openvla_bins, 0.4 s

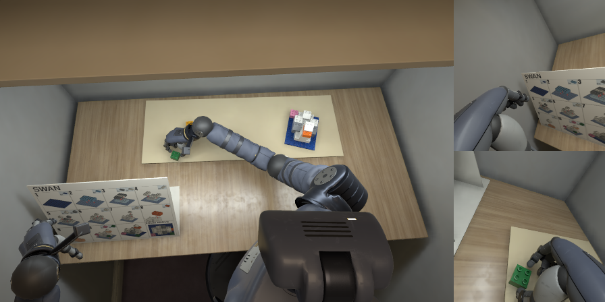R -206 5 1137, -10 58 81, -94 -32 11, 24, tips 15 20 124, 15 74 125, 6 44 74, -10 40 66, -21 39 59. L -415 225 719, -2 37 93, 74 63 -24, 96, tips 15 12 123, 21 -106 124, 4 -106 125, -13 -107 122, -28 -104 102. Camera 1098, 2 -37 -93

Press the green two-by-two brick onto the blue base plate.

128 130 133 128 128 128 35 128 132 128 128 121 128 128 128 128 128 128 128 128 128 128 128 128 128 128 128 128 255 128 128 128 128 128 128 128 128 128 128 128 128 128 128 128
